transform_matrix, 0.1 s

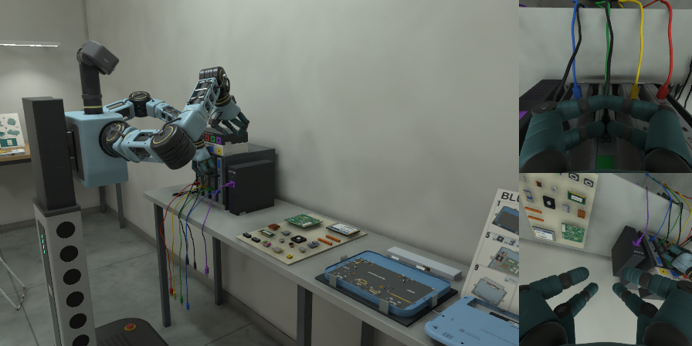R 413 -333 1124, 50 18 -85, -34 94 0, 36, tips 19 -26 111, 19 26 111, -19 18 131, -19 -19 131. L 479 1 897, 21 0 -98, 0 100 0, 0, tips 19 5 107, 19 -5 108, -19 -8 107, -19 10 108. Base. Camera -377 -1464 1324, 60 76 -24, 78 -62 -1
right matrix: -0.797 -0.338 0.500 0.413 -0.284 0.941 0.184 -0.333 -0.533 0.004 -0.846 1.124; gripper: 0.036; thumb: 0.019 -0.026 0.111; index: 0.019 0.026 0.111; middle: -0.019 0.018 0.131; ring: -0.019 -0.019 0.131
left matrix: -0.977 -0.002 0.214 0.479 -0.002 1.000 0.000 0.001 -0.214 -0.001 -0.977 0.897; gripper: 0.000; thumb: 0.019 0.005 0.107; index: 0.019 -0.005 0.108; middle: -0.019 -0.008 0.107; ring: -0.019 0.010 0.108
base: 0.000 0.000 0.000

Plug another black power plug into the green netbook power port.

right matrix: -0.799 -0.338 0.497 0.416 -0.284 0.941 0.184 -0.333 -0.530 0.006 -0.848 1.122; index: 0.019 0.027 0.111
left matrix: -0.978 -0.001 0.208 0.489 -0.001 1.000 -0.001 0.001 -0.208 -0.001 -0.978 0.895; thumb: 0.019 -0.010 0.093; index: 0.019 0.015 0.084; middle: -0.019 0.013 0.084; ring: -0.019 -0.012 0.084
